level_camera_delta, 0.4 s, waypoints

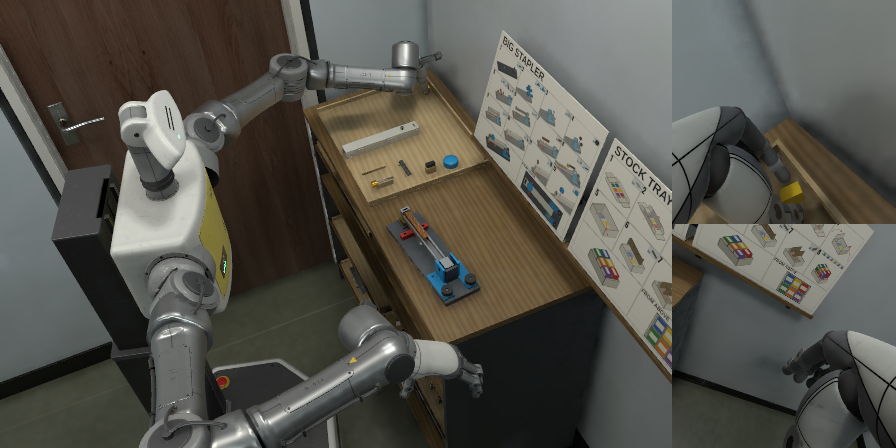R 30 1174 695, 0 100 0, 100 0 8, 104, tips 9 -10 133, 25 112 135, 7 113 135, -11 113 131. L 92 1397 1865, 25 97 3, 11 0 -99, 13, tips 15 -30 135, 16 -71 136, 7 -47 80, -11 -43 71. Base. Camera 1428, -10 72 68, 99 13 0

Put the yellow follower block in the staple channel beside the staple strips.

R500500500 L500500500500500500487t502491500i501510500m500500500r500500500 B500500500
